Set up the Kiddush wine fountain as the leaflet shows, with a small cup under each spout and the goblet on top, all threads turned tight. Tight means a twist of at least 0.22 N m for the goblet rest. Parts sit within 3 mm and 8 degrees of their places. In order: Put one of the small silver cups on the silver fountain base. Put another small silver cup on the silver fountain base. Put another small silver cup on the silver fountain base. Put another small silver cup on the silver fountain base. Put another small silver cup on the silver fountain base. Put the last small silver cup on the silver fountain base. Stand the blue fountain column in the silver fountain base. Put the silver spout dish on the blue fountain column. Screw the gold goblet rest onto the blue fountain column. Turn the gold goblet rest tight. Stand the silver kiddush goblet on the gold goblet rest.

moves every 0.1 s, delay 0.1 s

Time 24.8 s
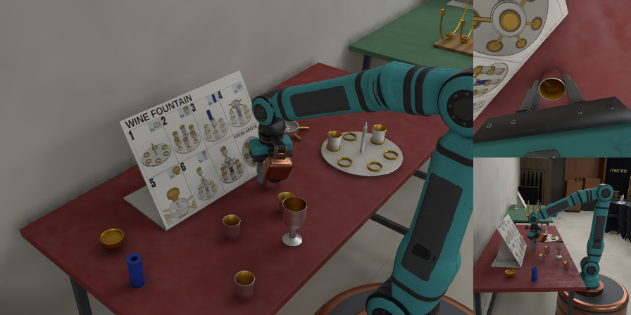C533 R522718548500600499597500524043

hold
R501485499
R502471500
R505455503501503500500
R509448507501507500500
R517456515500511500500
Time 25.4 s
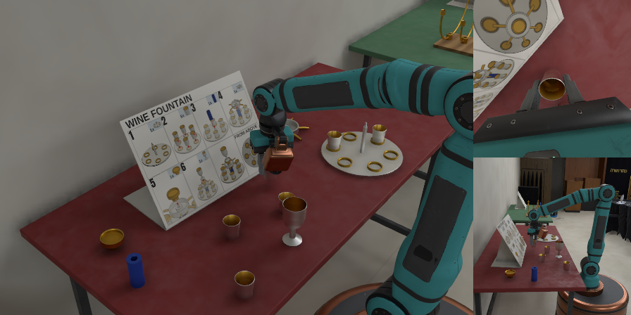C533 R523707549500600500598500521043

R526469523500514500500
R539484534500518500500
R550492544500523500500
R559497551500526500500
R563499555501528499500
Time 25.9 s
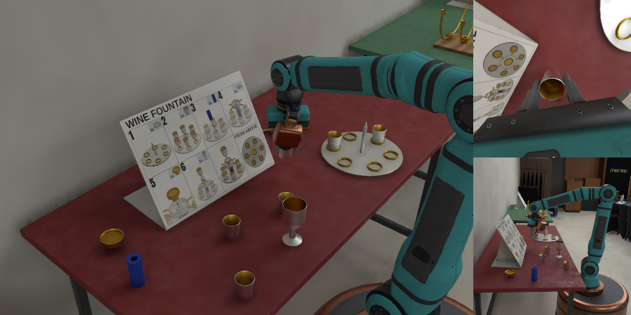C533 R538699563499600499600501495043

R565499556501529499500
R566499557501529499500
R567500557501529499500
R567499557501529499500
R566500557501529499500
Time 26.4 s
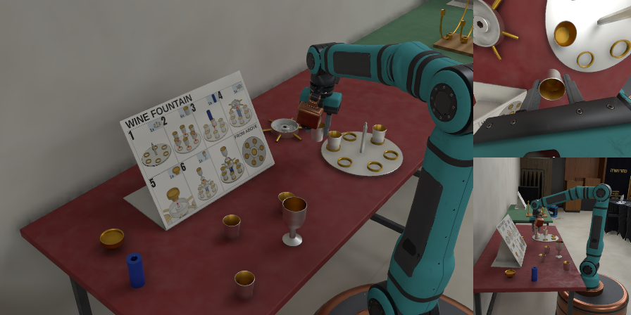C533 R564699586499600499590501457043

R565499556501528499500
R560500552500525499500
R553502546500520499500
R541512535501513499500
R529523524501508499500
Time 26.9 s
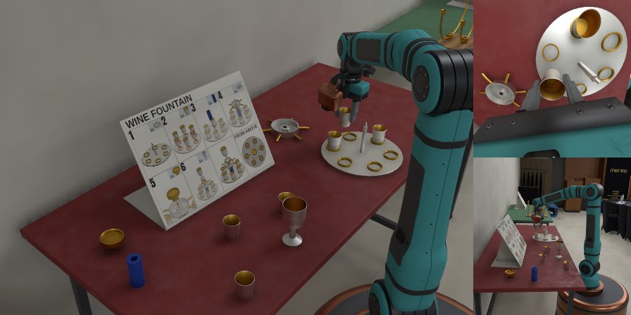C533 R587700606499600499572500430043

R517529513
R508529506
R503520502
R501511500
hold
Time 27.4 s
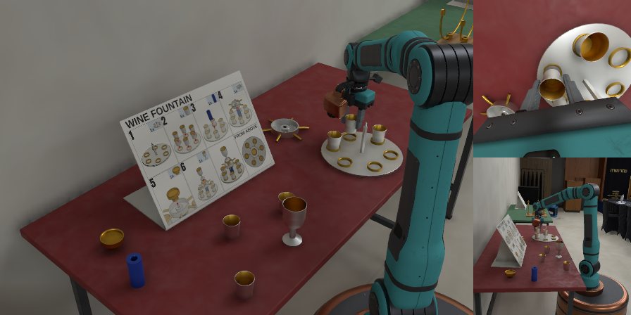C533 R591710610500600500569500428043

hold
hold
hold
R501504499
R501510498
R501513498
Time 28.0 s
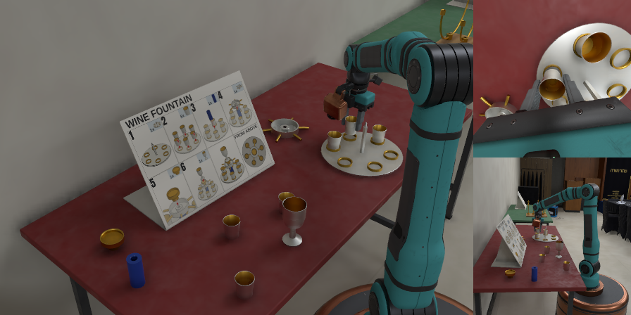C533 R591712609500600500569500428043

R501513499
hold
hold
hold
hold
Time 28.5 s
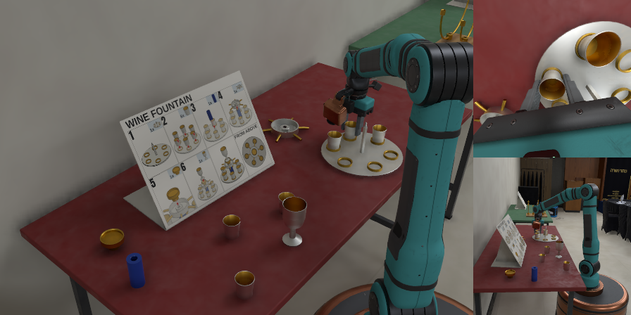C533 R591715609500600500569500428043

R500499499500500500521
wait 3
R501499499
hold
hold
R500485499
R500469498
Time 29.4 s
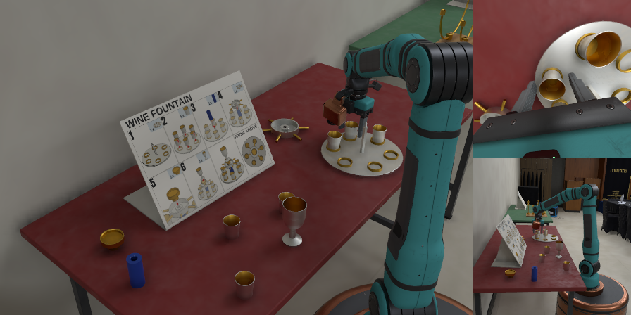C533 R591715609500600500569500428064

R498448495
R495435489500501500500
R488435479500503500500
R480445468500504500500
R470463453500506500500
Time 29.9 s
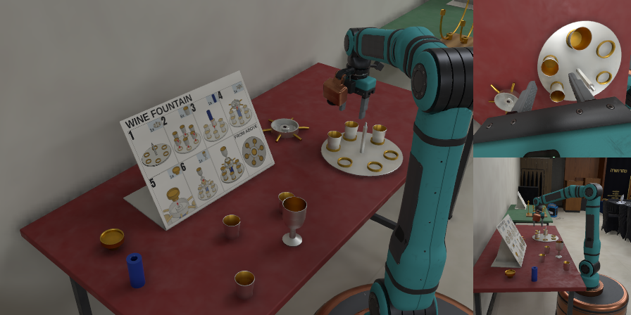C533 R587693604500600500568500426064

R462478442500507500500
R457490432500508500500
R454496428500508500500
R453498425500508500500
R452499425499508501500
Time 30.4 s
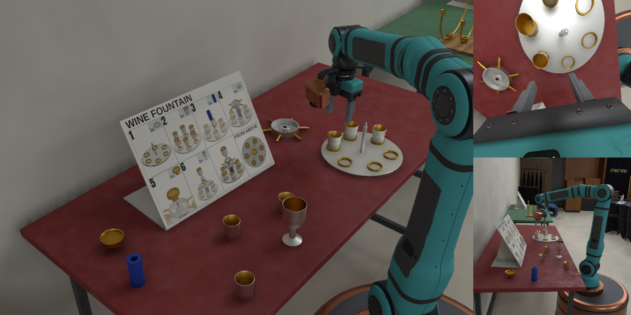C533 R572687582501600501561500420064

R452499424499508501500
R452500424499508501500
R452500424500508501500
R452500424500508501500
R453500426499508501500
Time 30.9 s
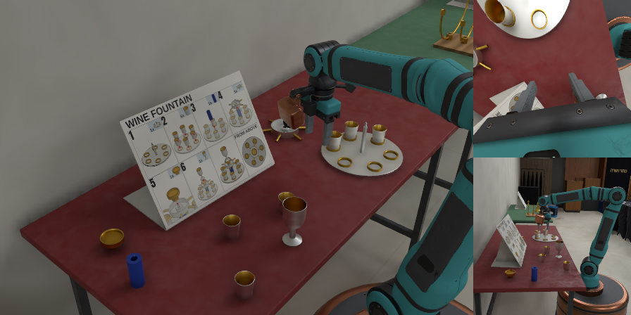C533 R551687549501600501550500413064

R454500428499508501500
R459505435499507501500
R464512444499506501500
R473527457
R481542469499503501500
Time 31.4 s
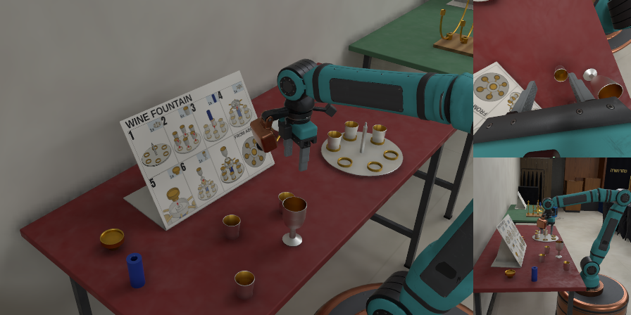C533 R535691524501600501542500409064

R489546482
R495541490
R498527496
R500514498
hold
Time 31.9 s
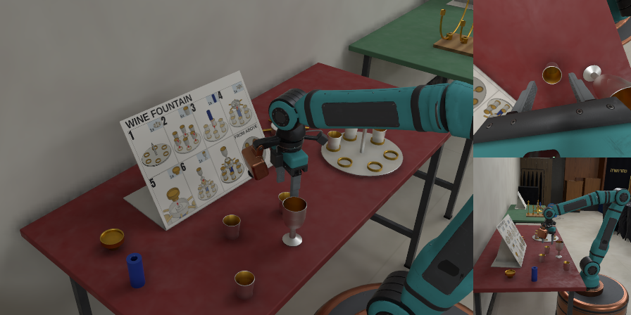C533 R532705519501600500541500409064

hold
hold
hold
hold
hold
R501499500
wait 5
R501518500
R502534500
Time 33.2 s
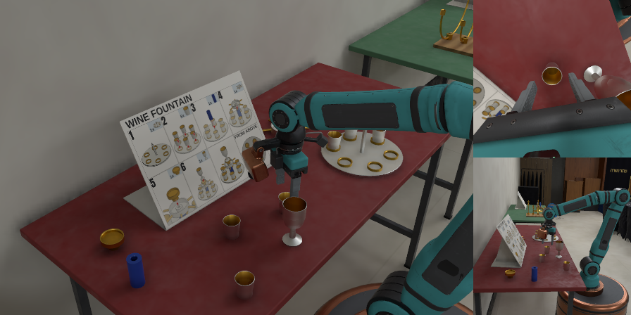C533 R532706520500600500541500409064

R502539500
R501530500
R501517500
hold
hold
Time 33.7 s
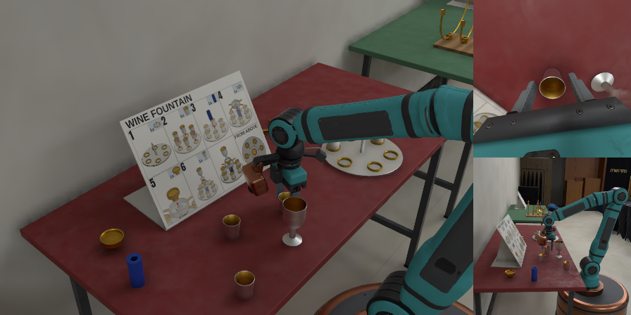C533 R532718520501600500541500409064

hold
R501499500500500501465
hold
hold
R500499499500500500500
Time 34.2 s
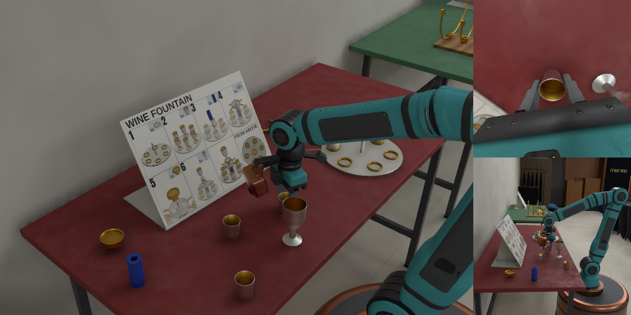C533 R532718520500600500541500409043

hold
hold
R501499500
hold
hold
R501486500
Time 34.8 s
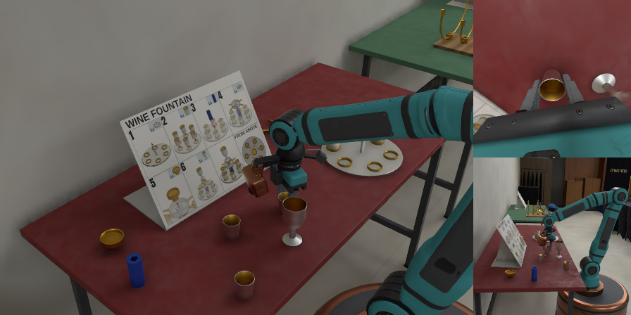C533 R532718520500600500541500409043

R503471501
R510453506500499500500
R520443514500497500500
R534443525500495500500
R548450534500494500500
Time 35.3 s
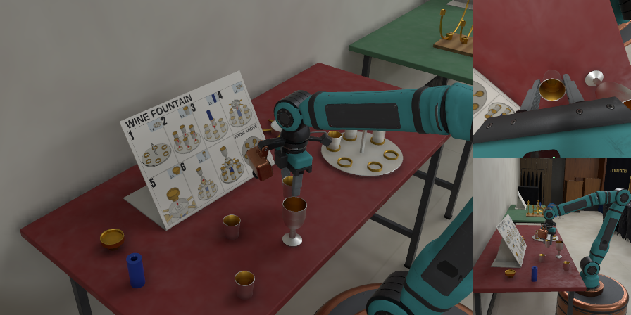C533 R535704522499600500542500409043

R557465540500493499500
R561477543501493499500
R562488544501493498500
R563494545501493498500
R564498546501492498500
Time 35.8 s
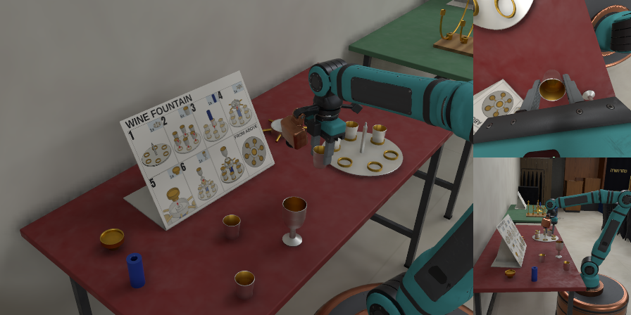C533 R560692540499600499552500414043

R566499547501492499500
R569500548501492499500
R571500550500492499500
R572500552500492499500
R573501552500492498500
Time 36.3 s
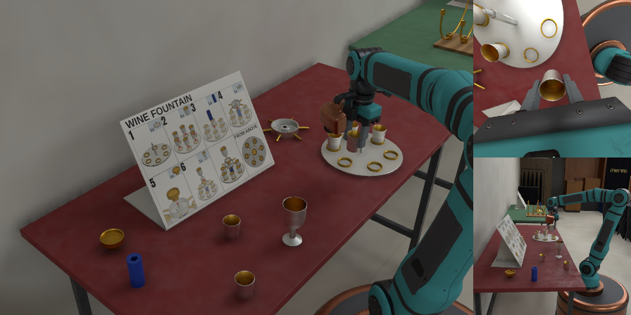C533 R586691560499600499561500421043

R573505551501492498500
R570512549501492498500
R563523544501493499500
R551537535
R536545525500497499500
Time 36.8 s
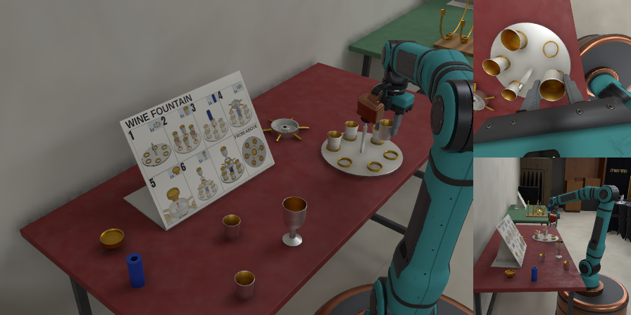C533 R612698579499600500569500427043

R522543514
R511534506
R505520501
hold
R501503499
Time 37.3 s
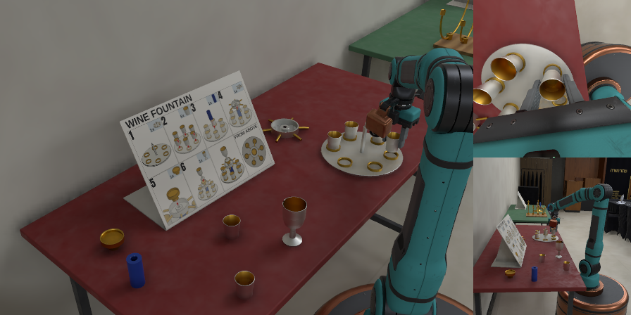C533 R617710582500600500570500428043

hold
hold
hold
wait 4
R501504498
R501510498
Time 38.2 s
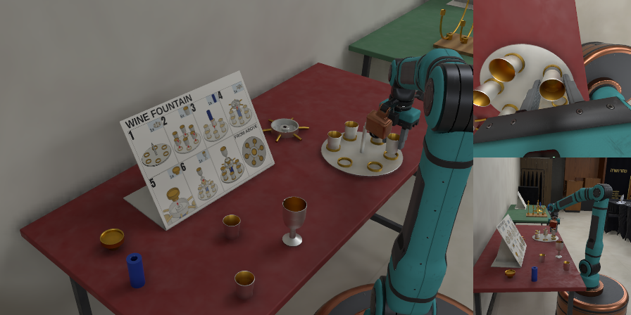C533 R617711582500600500570500428043

R501513498
R501512499
R501508499
hold
hold
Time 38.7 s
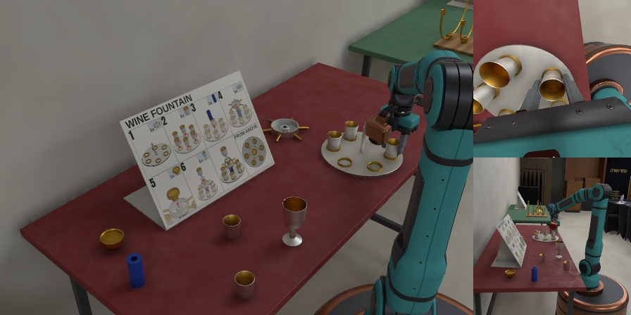C533 R618715582500600500570500428043

hold
R500500499500500500522
hold
hold
hold
